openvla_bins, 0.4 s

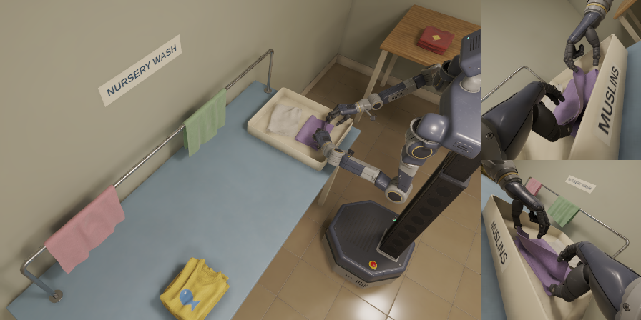R 508 -206 1896, -53 57 63, -84 -24 -49, 49, tips 15 15 124, 24 78 125, 7 80 125, -10 41 65, -21 39 59. L 410 -101 1823, -21 13 97, 3 99 -12, 50, tips 15 -14 124, 24 -79 125, 7 -79 125, -10 -40 65, -22 -40 57. Base. Camera 2218, 3 -61 -79

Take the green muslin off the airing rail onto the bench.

131 126 126 128 128 128 134 128 128 128 128 128 128 128 128 128 128 128 128 128 128 128 129 128 125 128 128 128 133 128 128 128 128 128 128 128 128 128 128 128 128 129 129 129 128 128 128
